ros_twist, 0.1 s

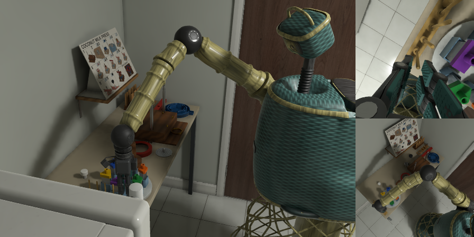R 711 190 139, -1 4 -100, 8 -100 -4, 19. Camera 427 1236 1005, 7 -89 -46, -100 -9 2

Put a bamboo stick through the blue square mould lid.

twist: {linear: {x: 0.000, y: 0.003, z: -0.010}, angular: {x: 0.00, y: 0.00, z: 0.00}}
gripper: {position: 0.019}
